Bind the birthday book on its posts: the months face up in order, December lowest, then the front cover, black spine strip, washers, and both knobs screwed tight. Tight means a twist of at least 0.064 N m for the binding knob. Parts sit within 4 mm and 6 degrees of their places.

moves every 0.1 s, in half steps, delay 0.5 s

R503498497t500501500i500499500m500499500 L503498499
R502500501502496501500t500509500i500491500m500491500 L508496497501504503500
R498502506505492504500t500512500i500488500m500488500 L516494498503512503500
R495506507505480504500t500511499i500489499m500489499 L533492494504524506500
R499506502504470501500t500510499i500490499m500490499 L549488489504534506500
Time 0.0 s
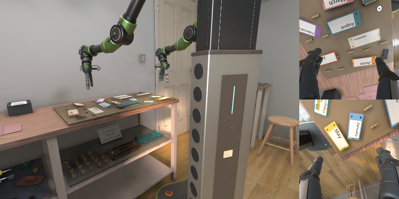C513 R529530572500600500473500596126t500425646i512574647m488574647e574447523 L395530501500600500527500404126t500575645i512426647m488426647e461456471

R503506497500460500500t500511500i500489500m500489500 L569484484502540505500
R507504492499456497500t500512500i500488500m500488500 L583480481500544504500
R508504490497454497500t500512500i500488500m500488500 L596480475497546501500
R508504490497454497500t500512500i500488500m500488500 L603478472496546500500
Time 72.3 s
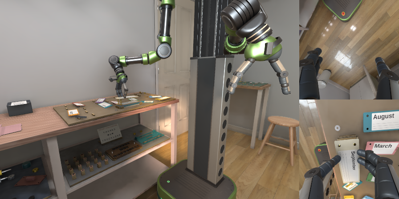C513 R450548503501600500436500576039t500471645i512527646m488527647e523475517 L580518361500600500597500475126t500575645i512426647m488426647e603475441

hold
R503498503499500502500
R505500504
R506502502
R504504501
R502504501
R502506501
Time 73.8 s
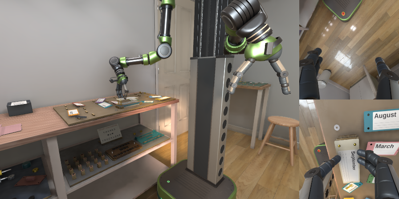C513 R450551504500600500436500576039t500471645i512527646m488527647e523475517 L580518361500600500597500475126t500575645i512426647m488426647e603475441

R502506501t500507499i500495499m500495499
Rt500499500i500502500m500502500
Rt500494500i500507500m500507500
Rt500492500i500508500m500508500
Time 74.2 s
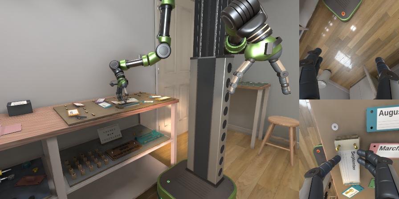C513 R450556504500600500436500576039t500471645i512527646m488527647e522475517 L580518361500600500597500475126t500575645i512426647m488426647e603475441

Rt500494500
Ri500503500m500503500
hold
hold
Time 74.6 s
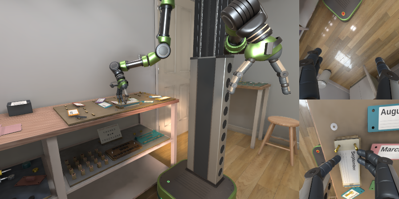C513 R450558504500600500436500576042t500470645i512529647m488529647e521475517 L580518361500600500597500475126t500575645i512426647m488426647e603475441

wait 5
R502476501t500502500i500499500m500498500
R499456502t500506499i500496499m500495499
R490438503503506499500t500502500i500498500m500498500
R479436505503512497500t500505499i500495499m500495499
R457452507507522494500t500498501i500500501m500501501
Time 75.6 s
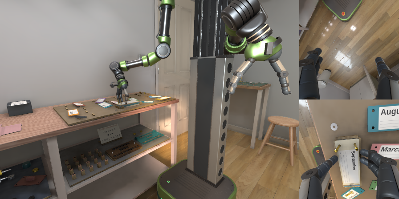C513 R450558504500600500436500576054t500464645i512535646m488535647e521475517 L580518361500600500597500475126t500575645i512426647m488426647e603475441

R438472510507532492500
R427488510509536493500
R431496511509542493500t500499500i500501500m500501500
R454498508510562497500
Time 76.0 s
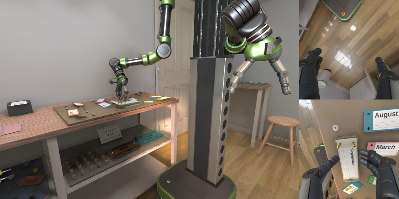C513 R449550504500600500437500578048t500467645i512532646m488532646e522475517 L580518361500600500597500475126t500575645i512426647m488426647e603475441

R479498505507588503500
R497498501508606507500
R504498501507612509500
R504498500507614509500
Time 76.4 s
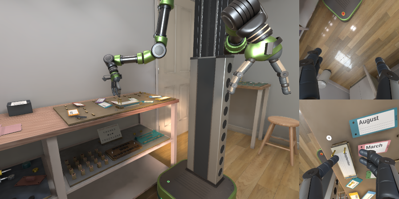C513 R437545506506600505455498589050t500466646i512533647m488533647e511474517 L580518361500600500597500475126t500575645i512426647m488426647e603475441

R498498499507610509500
R476498501509588506500
R453498505510562502500
R434500508512544498500
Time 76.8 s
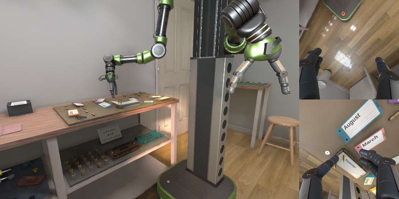C513 R434546506507599507511492599050t500466645i512533647m488533647e517475517 L580518362500600500597500475126t500575645i512426647m488426647e603475441

R429506511512538496500
R440522511510530495500
R458542507508522497500
R479552505505512498500
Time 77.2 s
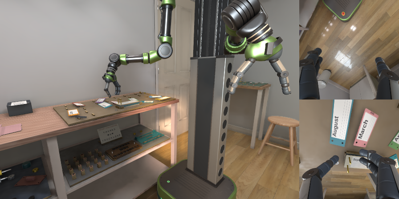C513 R431545507508599508562489578050t500466645i512533647m488533647e522475517 L580518361500600500597500475126t500575645i512426647m488426647e603475441

R493550502
R500534500
R502520501
hold
